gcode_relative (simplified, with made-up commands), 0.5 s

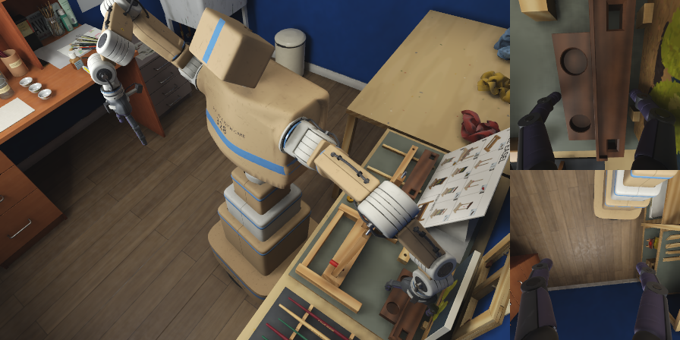R 337 -231 331, 0 0 -100, 0 100 0, 126, tips 0 -74 146, 0 74 147. L 39 685 33, -10 -2 -99, -17 99 0, 107, tips 0 63 146, 0 -61 146. Base. Camera 542 654 1100, -38 -49 -79, -73 68 -6

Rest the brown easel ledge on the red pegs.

T2 G91 G1 X-0.1 Y0.4 Z-3.6 A0.0 B0.0 C0.0 S82.1
T2 M100 (thumb) 0.0 -13.9 1.2
T2 M100 (index) 0.0 24.0 -0.1
